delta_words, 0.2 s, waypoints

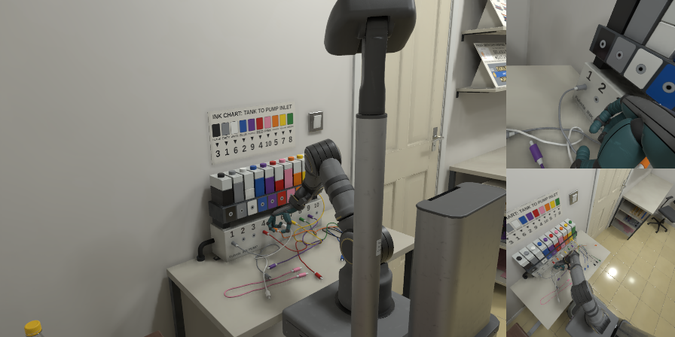R 62 588 1240, -17 92 -35, -91 0 42, 11, tips 15 22 91, 14 56 92, 6 36 62. Base. Camera 696, -1 26 96, 100 5 0

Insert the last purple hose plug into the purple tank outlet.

R left 11 down 28 near 30 tipnear 14 cw 15 tipleft 9 close 1t500500500i500500500m500500499 B500500500
